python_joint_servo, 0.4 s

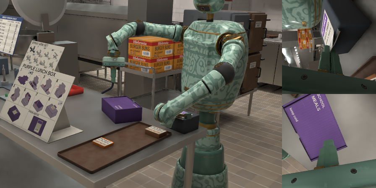R joints 102 16 -108 69 132 -75 -14, 566 -40 1081, 7 27 -96, 99 -12 4, 0. L joints 76 52 -109 64 -68 121 -93, 365 292 988, -57 -75 -34, 35 15 -92, 0. Torso joints 415. Base. Camera 1015 1577 1498, -34 -90 -28, -94 34 4
right.servo_j([1.787, 0.273, -1.884, 1.209, 2.299, -1.308, -0.243])
right.gripper.move(0.000)
left.servo_j([1.321, 0.909, -1.894, 1.118, -1.179, 2.112, -1.628])
left.gripper.move(0.000)
torso.move(0.415)
base.move(0.000, 0.000, 0.000)

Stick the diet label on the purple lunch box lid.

right.servo_j([1.785, 0.272, -1.885, 1.208, 2.297, -1.306, -0.244])
left.servo_j([1.443, 0.966, -1.918, 1.183, -1.198, 2.180, -1.598])
torso.move(0.416)
